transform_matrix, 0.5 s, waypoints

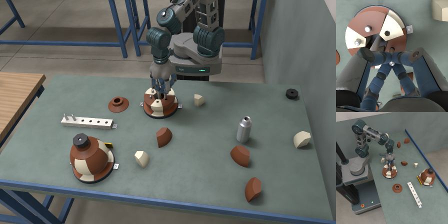R 418 -55 985, 0 0 -100, 86 50 0, 7, tips 0 -12 157, 12 0 157, 0 13 157, -14 0 157. Base. Camera 1253 166 1785, -65 -17 -74, -16 98 -9
matrix: -0.505 0.863 0.003 0.418 0.863 0.505 -0.001 -0.055 -0.002 0.003 -1.000 0.985; gripper: 0.007; thumb: 0.000 -0.012 0.157; index: 0.012 0.000 0.157; middle: 0.000 0.013 0.157; ring: -0.014 0.000 0.157
base: 0.000 0.000 0.000

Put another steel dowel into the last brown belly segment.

matrix: -0.505 0.863 0.004 0.419 0.863 0.505 -0.001 -0.056 -0.003 0.003 -1.000 0.973; gripper: 0.000; thumb: 0.000 -0.003 0.152; index: -0.002 0.000 0.149; middle: 0.000 -0.001 0.149; ring: 0.000 0.000 0.149
